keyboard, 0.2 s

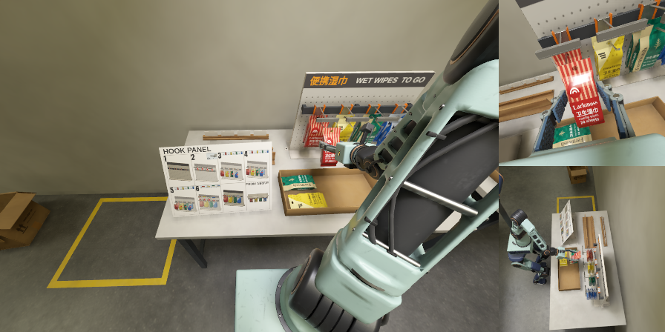R 332 481 537, -2 53 85, 100 0 2, 68. Base. Camera 715, 0 75 66, 100 0 0

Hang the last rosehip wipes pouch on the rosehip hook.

> a3 r1 w4 i1 x1
